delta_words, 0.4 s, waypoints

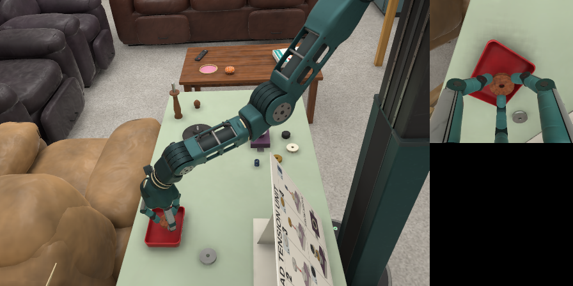R -195 798 619, 0 100 0, 100 0 -4, 40, tips 0 -27 152, 24 14 152, -25 15 153. Base. Camera 844, -5 65 76, 100 7 0

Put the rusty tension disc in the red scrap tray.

R right 1 down 26 near 3 tipaway 0 close 15t500509497i488494496m512494496 B500500500
